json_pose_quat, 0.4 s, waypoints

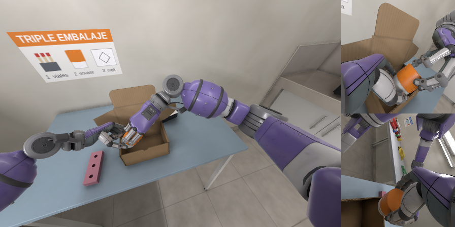R 425 28 191, 25 54 -80, -78 61 17, 55, tips 15 7 125, 24 77 125, 7 76 126, -10 40 66. L 439 62 153, -30 -74 -61, -92 40 -3, 29, tips 16 -19 124, 13 -81 125, 6 -45 63, -10 -43 56. Base. Camera 139 -24 530, 71 -22 -67, -29 -96 0
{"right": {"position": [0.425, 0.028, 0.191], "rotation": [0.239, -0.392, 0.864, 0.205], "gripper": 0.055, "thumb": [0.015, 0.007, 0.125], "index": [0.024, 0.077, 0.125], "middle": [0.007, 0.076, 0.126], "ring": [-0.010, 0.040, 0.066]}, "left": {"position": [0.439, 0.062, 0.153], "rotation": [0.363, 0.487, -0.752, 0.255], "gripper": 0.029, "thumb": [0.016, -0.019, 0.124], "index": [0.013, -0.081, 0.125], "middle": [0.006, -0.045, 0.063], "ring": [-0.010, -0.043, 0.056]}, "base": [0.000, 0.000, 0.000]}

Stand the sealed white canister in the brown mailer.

{"right": {"position": [0.426, 0.028, 0.190], "rotation": [0.168, -0.122, 0.942, 0.263], "gripper": 0.035, "thumb": [0.019, 0.055, 0.111], "index": [0.022, 0.051, 0.118], "middle": [0.005, 0.052, 0.116], "ring": [-0.010, 0.040, 0.061]}, "left": {"position": [0.438, 0.062, 0.154], "rotation": [0.363, 0.486, -0.753, 0.255], "gripper": 0.014, "thumb": [0.018, -0.061, 0.108], "index": [0.021, -0.037, 0.110]}}
